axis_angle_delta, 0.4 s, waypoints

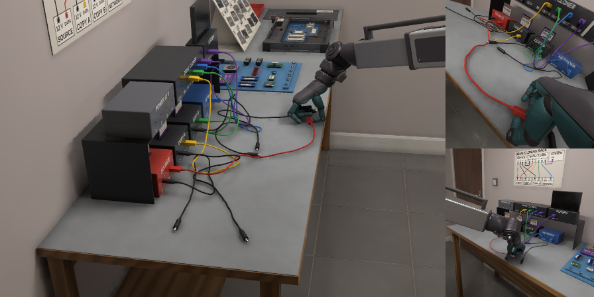R 645 -242 -3, -12 17 -98, 90 44 -3, 17, tips 17 22 104, 17 73 105, 6 36 86, -8 31 78, -18 32 70. Base. Camera 180 1363 777, 38 -80 -46, -91 -41 -4

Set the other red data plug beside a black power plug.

position: 0.0 0.0 0.5; thumb: 0.0 0.0 0.0; index: 0.0 -0.1 0.0; middle: 0.0 0.0 0.1; ring: 0.0 0.1 0.0; little: 0.0 0.0 0.0
